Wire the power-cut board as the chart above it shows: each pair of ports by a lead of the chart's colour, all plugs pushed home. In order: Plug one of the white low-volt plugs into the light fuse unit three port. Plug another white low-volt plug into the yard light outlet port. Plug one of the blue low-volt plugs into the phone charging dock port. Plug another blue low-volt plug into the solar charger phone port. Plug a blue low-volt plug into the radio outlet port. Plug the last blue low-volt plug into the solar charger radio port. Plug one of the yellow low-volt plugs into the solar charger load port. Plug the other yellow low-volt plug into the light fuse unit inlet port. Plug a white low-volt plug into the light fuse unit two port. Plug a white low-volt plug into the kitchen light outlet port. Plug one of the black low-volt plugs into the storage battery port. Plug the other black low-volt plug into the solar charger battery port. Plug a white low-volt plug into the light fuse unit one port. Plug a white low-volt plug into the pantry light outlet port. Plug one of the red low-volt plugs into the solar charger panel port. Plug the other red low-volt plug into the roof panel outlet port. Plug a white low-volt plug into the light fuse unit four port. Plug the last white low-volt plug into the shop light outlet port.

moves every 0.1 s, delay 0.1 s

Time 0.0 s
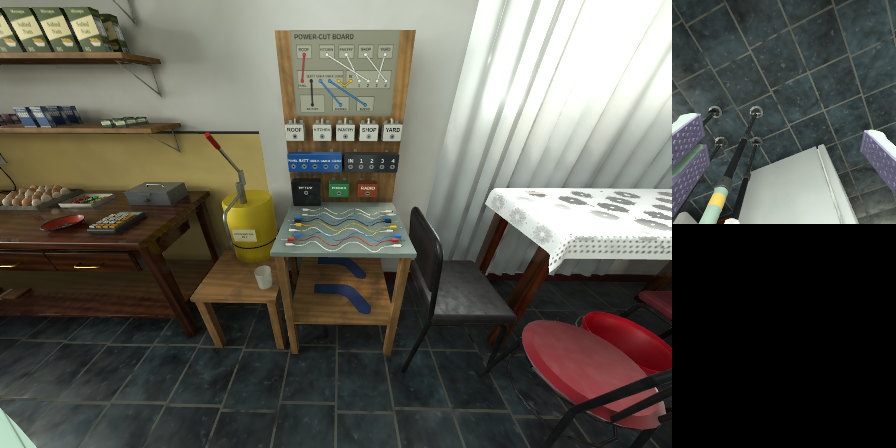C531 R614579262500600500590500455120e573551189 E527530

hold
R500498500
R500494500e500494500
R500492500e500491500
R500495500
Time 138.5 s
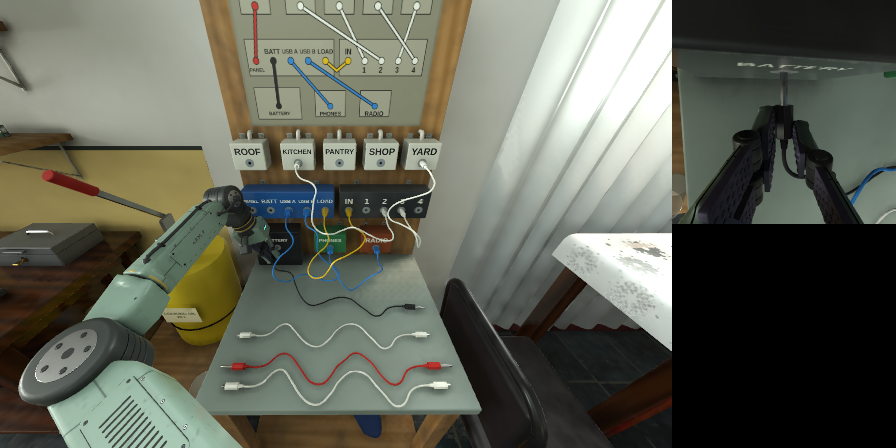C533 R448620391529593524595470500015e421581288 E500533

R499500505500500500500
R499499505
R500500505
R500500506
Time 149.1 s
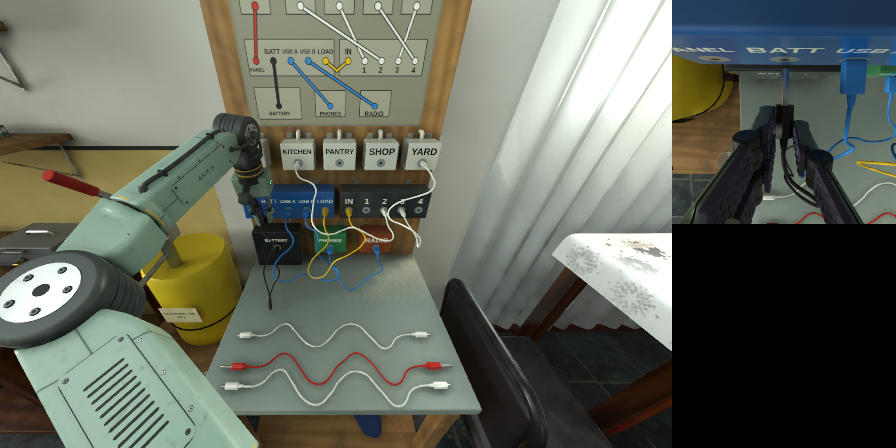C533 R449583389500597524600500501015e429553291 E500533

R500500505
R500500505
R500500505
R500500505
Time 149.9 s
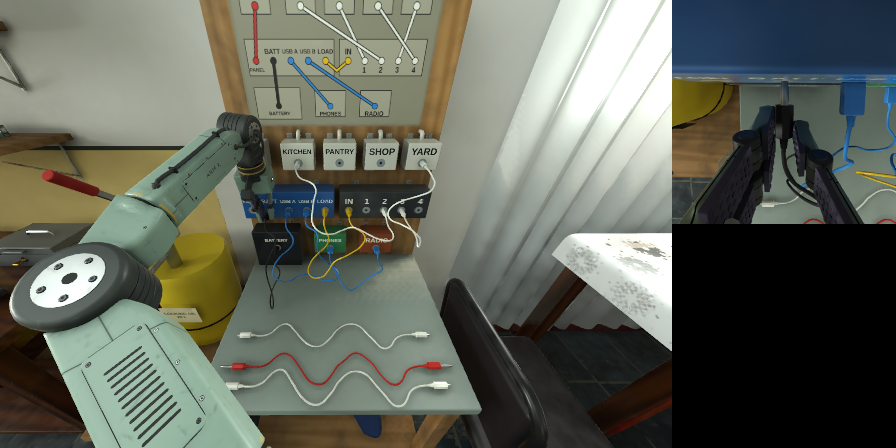C533 R449583393500597524600500501015e431553295 E500533

R501501507
R500501507502500500500
R500502506
R500501506
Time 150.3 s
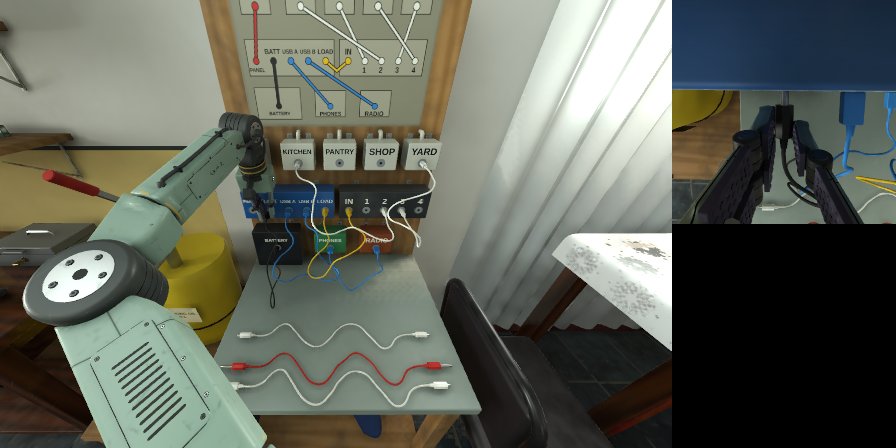C533 R449583395500597525600500501015e432554296 E500533

R500501508
R500501509
R500502510
R500502509
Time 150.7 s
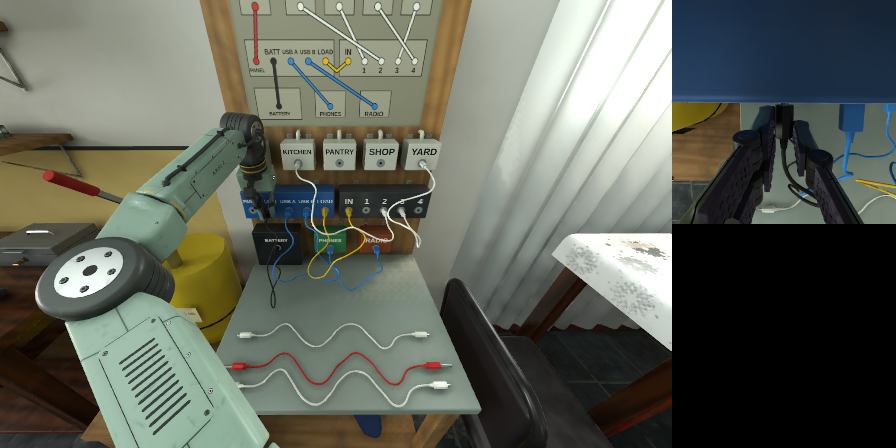C533 R449583397500597524600500501015e433554298 E500533

R500501509
hold
hold
hold
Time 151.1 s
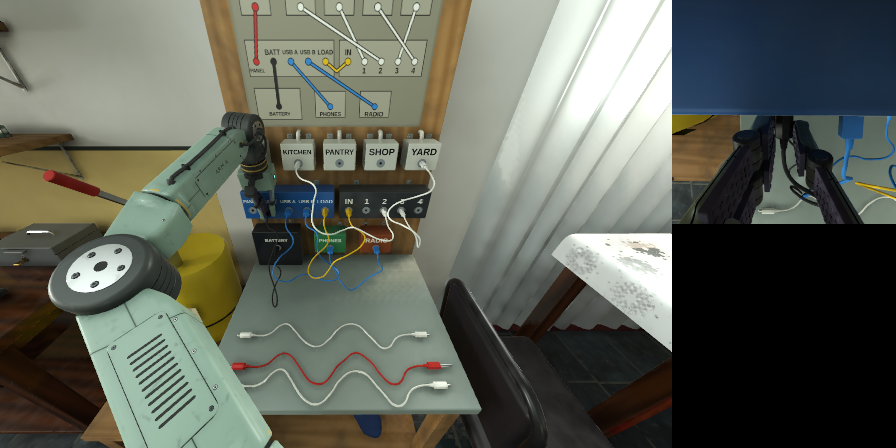C533 R449583398500597524600500501015e435554300 E500533

R500502503
R500502500502500500510
R500502500502500500509
Re498497496
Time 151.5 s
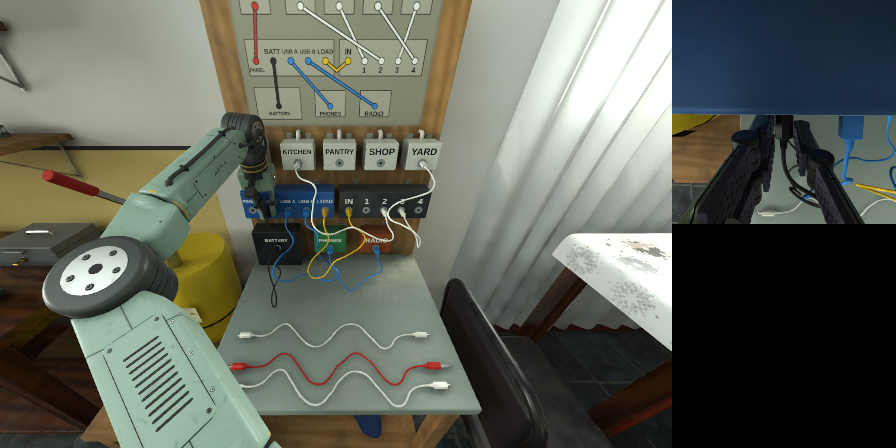C533 R449583398500597525600500501019e434554299 E500533

hold
R500498499
R500492496
R499484491500499500500
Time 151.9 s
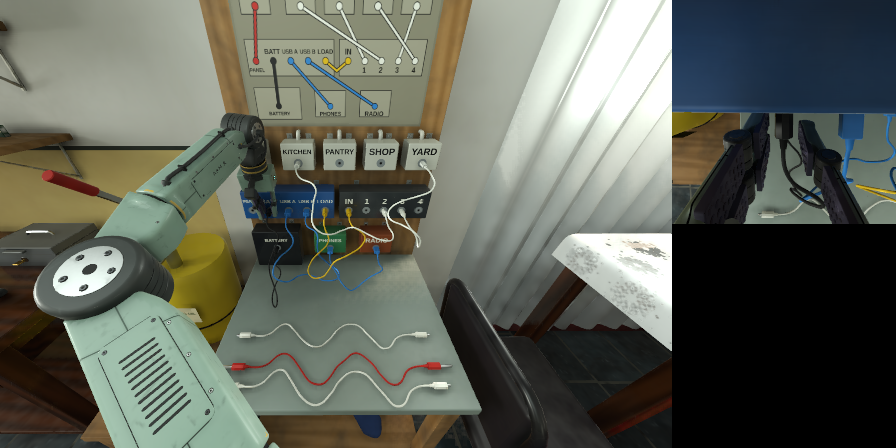C533 R449583397500597526600500501024e433553298 E500533

R497475484500496500500
R494471477499491500500
R490478470499484500500e493483478
R488490464499479500500e488486470
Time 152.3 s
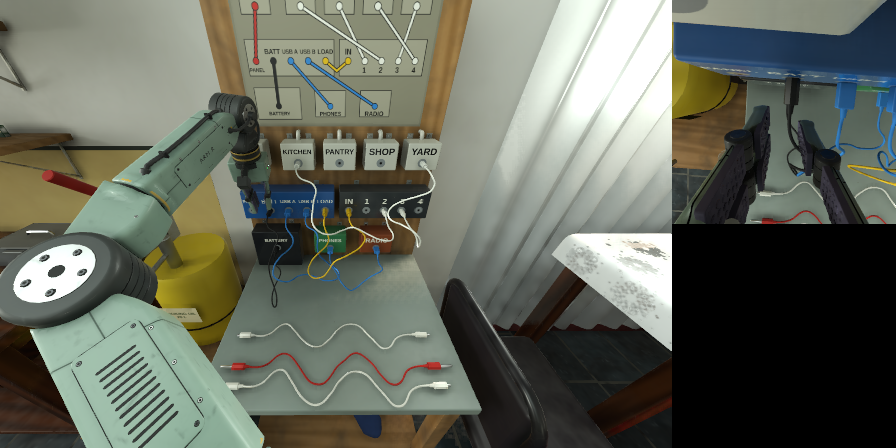C533 R447572389497597525599500511024e432549293 E500533

R489506459498475499500e484493466
R492519456498472499500e483498464
R495528457498470499500e484501465
R497534459498470498500e487502468
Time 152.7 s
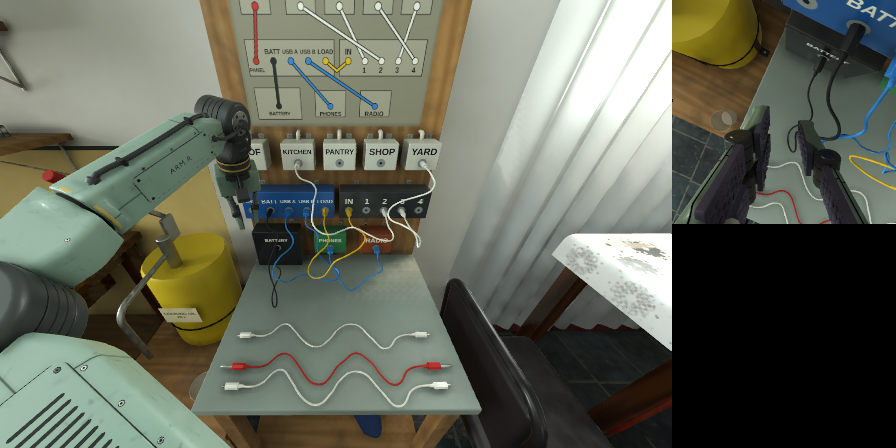C533 R443576371488597521588500548024e426545278 E500533

R498539464498470498500e489503473
R498543466498470498500e487515480
R498544467498470498500e486523485
R499543469498470498500
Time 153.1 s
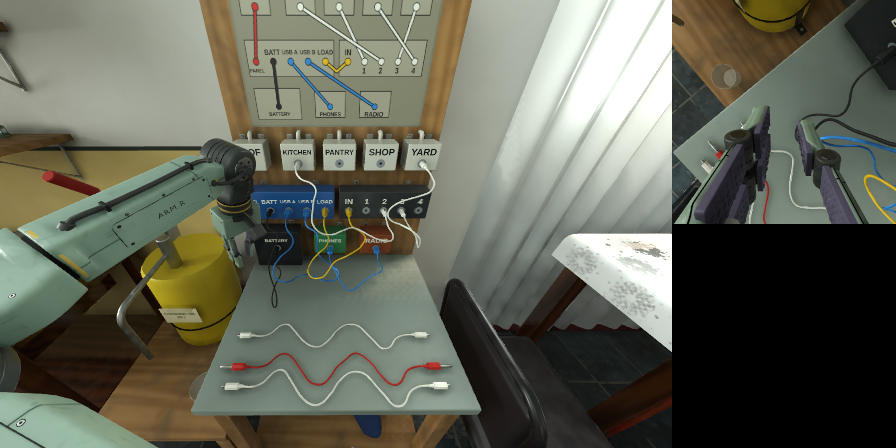C533 R442594356483598513558500581024e420548266 E500533

R501543469499470498500
R503543469499470498500
R505541471499474498500e495509486
R505540474499478498500e495509487
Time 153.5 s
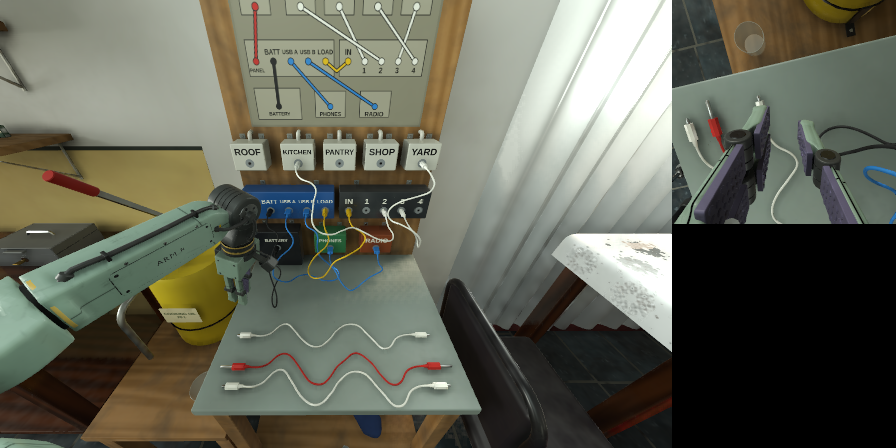C533 R443612342482598503517500598024e416555259 E500533

R504532484500487499500e496510492
R502523492500494499500e497509497
R501512497
hold
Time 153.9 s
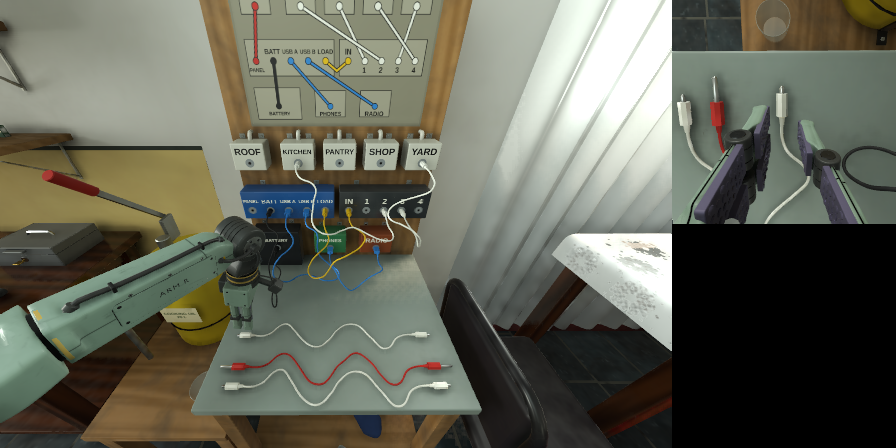C533 R444625336483598500500500600024e414559255 E500533

hold
hold
R500507500
R500514499
R500522499
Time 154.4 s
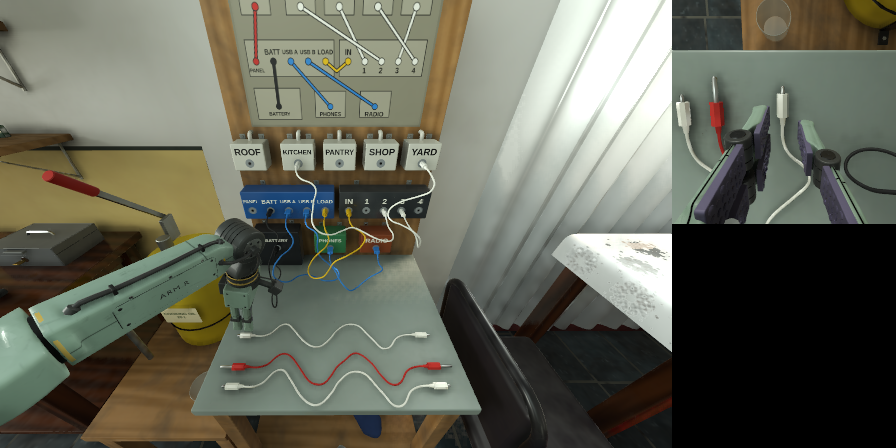C533 R444626336483598500500500600024e414560255 E500533

R500524500
R500522500
R500518500
R500513500
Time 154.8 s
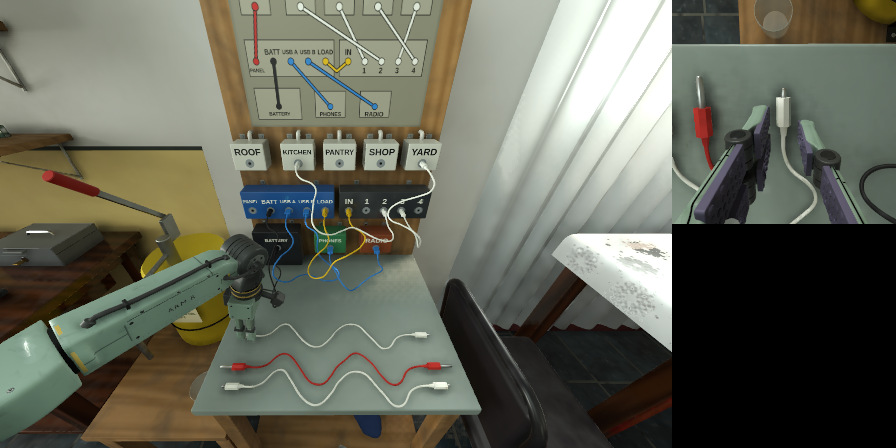C533 R444636336483599500500500600024e413565256 E500533

R500509500e501501503
R500505499
R500501499500500500476
hold
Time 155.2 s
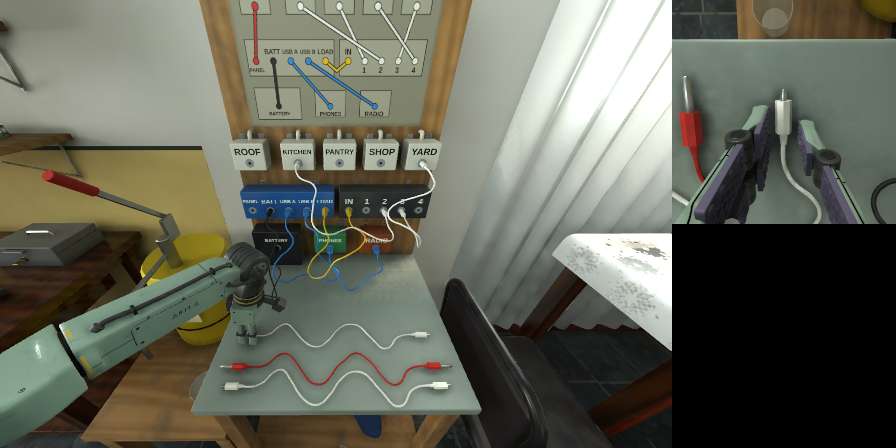C533 R444640336483598500500500600024e413567257 E500533

hold
hold
hold
hold
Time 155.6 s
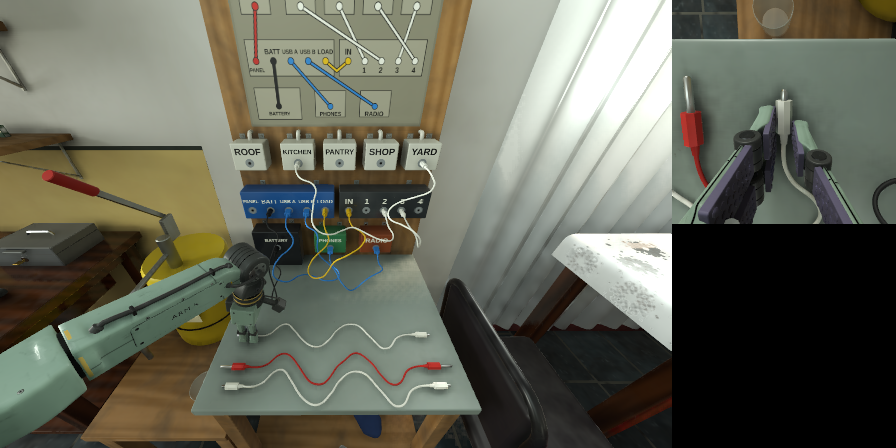C533 R444640336483598500500500600013e413567257 E500533

hold
hold
R500499500
R501492501
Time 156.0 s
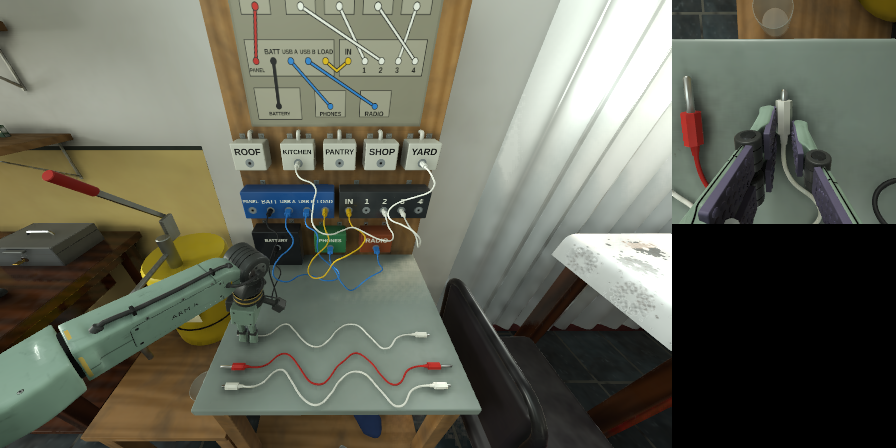C533 R444640336483598500500500600013e413567257 E500533

R503483501
R509471503500502500500
R516461505500505500500
R524458508499512500500e508478513
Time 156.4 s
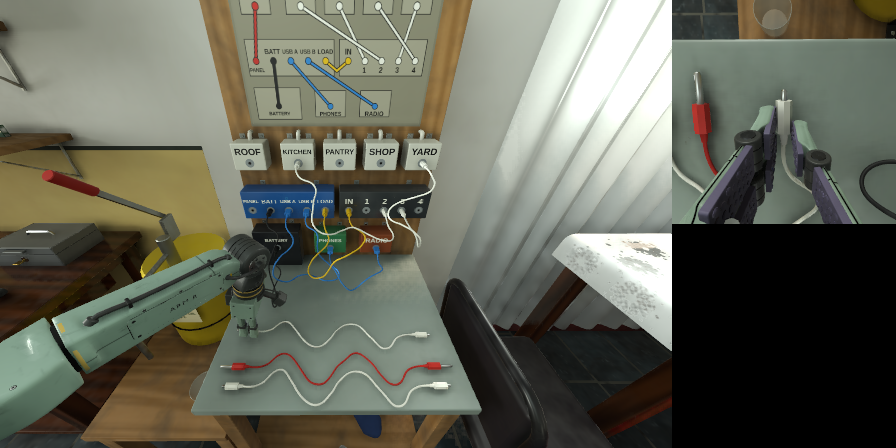C533 R446632336483598501501500600013e413563257 E500533

R530457510499520500500e509478516
R535458512500524500500e510482520
R539458514500526500500e510485523
R540461514500527500500e513486527
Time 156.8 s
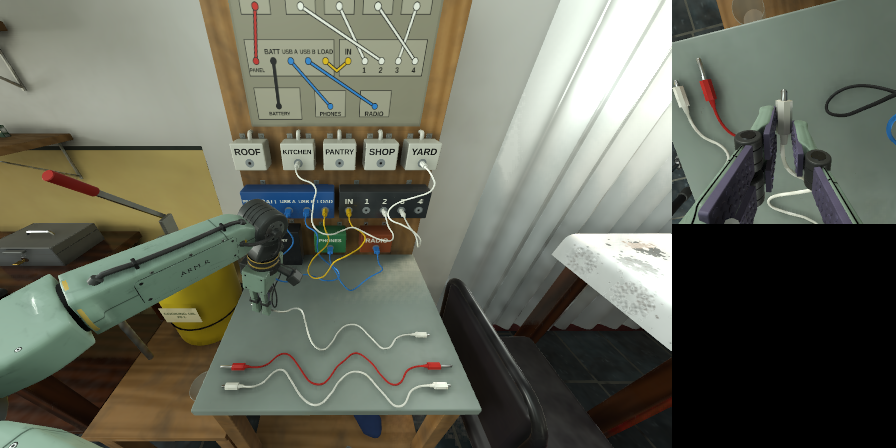C533 R459614340483598505527500596013e417555263 E500533

R541462515500527500500
R541460516500527500500
R540461516500527500500
R539460513500527499500e518487526
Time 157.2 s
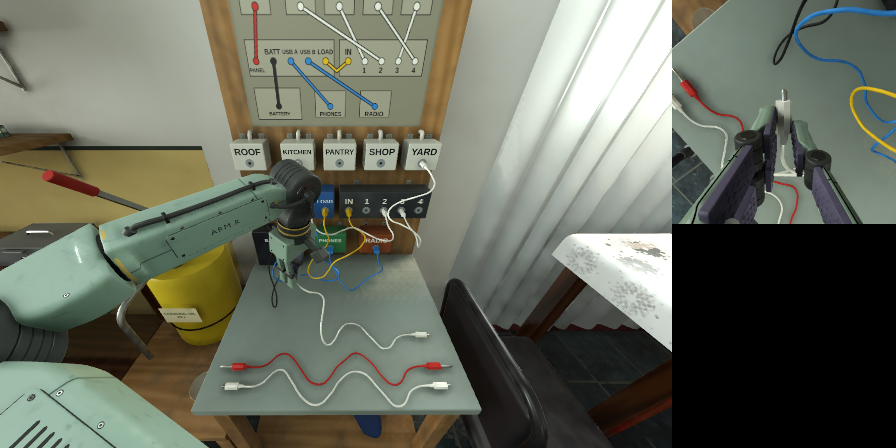C533 R476596347486598511563500578013e423549276 E500533

R540458509500527499500
R541461509500526500500
R544465513500527500500
R545475521500527500500e529492534
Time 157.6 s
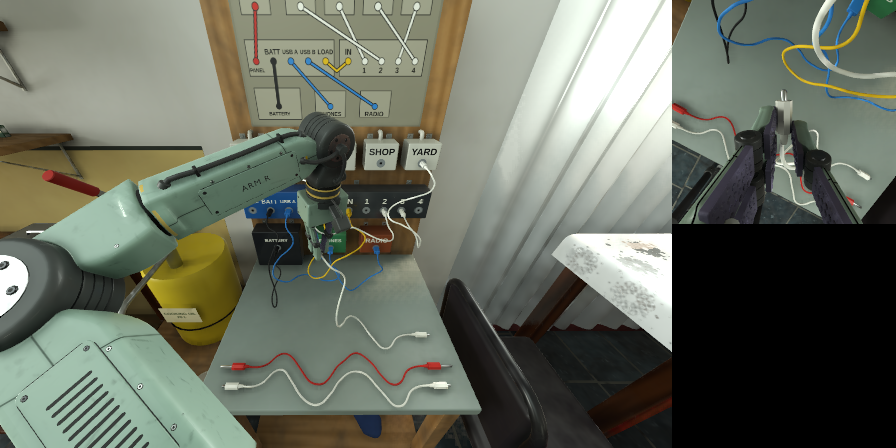C533 R494579352492598515589500547013e431544287 E500533

R544485530500526500500e532496536
R540497539501523500500e532503537
R533508544501518500500e530509535
R527515548501510499500e530511532
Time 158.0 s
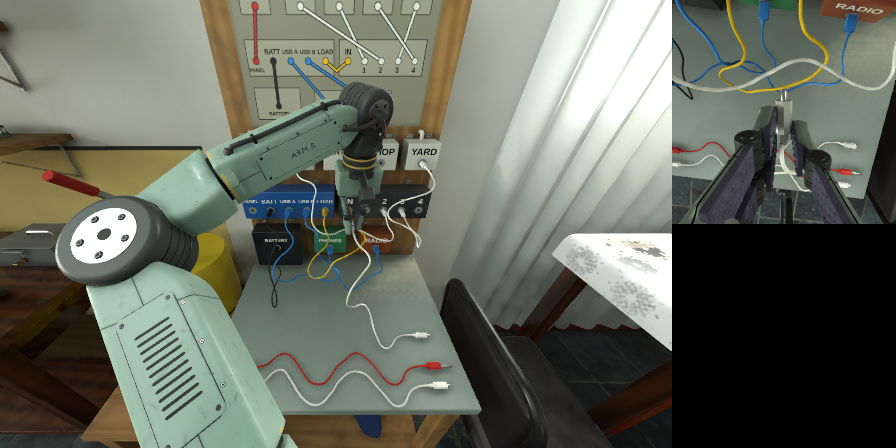C533 R512571364498599516599501510013e445542303 E500533

R522518547501503499500e529511528
R516518542e526510523
R511517535e520509517
R505514527
